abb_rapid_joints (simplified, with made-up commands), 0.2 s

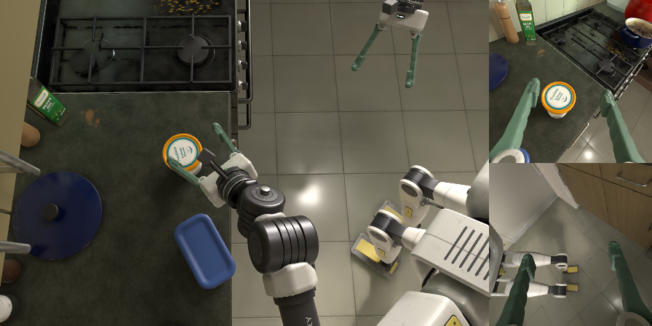R joints 117 35 -62 110 -73 31 -95, 471 -34 132, -31 69 -66, 94 13 -30, 124. L joints -3 108 55 119 -51 -10 -57, 675 420 226, 80 -17 -57, -21 -98 0, 103. Torso joints 328. Camera 437 559 1030, 17 -21 -96, -77 -63 1
T_ROB_R: MoveAbsJ [116.5,34.6,-61.6,109.5,-73.1,30.9,-95.0], v10, fine, tool0;
T_ROB_R: g_MoveTo 124.0;
T_ROB_L: MoveAbsJ [-2.8,107.9,55.2,118.6,-50.6,-9.7,-56.7], v10, fine, tool0;
T_ROB_L: g_MoveTo 103.3;
Set_torso [327.9];

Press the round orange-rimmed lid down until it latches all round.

T_ROB_R: MoveAbsJ [116.5,34.6,-61.7,109.5,-73.1,30.8,-95.1], v10, fine, tool0;
T_ROB_L: MoveAbsJ [-0.3,107.5,55.7,120.6,-53.7,-8.9,-54.7], v100, fine, tool0;
T_ROB_L: g_MoveTo 124.0;
